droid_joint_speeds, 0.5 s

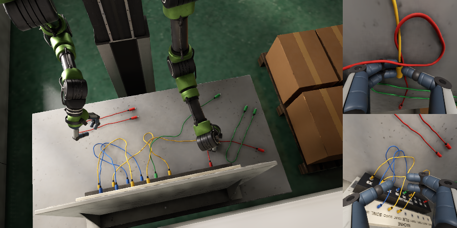R joints -12 -38 142 -27 -71 -116, 313 -200 1060, 19 18 -96, -70 71 0, 24, tips 0 -21 129, 12 20 131, -12 21 131. L joints 9 2 77 -32 -105 -33, 412 356 852, 10 19 -98, -89 46 0, 6, tips 0 11 128, 12 -12 130, -12 -12 131. Torso joints 807. Base. Camera 737 67 2153, -37 7 -93, 19 98 0

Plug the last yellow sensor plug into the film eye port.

[0.00, 0.00, 0.00, 0.00, 0.00, 0.00, 0.81, 0.000, 0.000, 0.000, 0.000, 0.000, 0.000, 0.000, 0.000, 0.000, 0.04, 0.02, 0.00, -0.02, 0.00, -0.04, 1.00, 0.000, -0.017, -0.014, 0.000, 0.013, -0.009, 0.000, 0.015, -0.009, 0.000, 0.000, 0.000, 0.000]
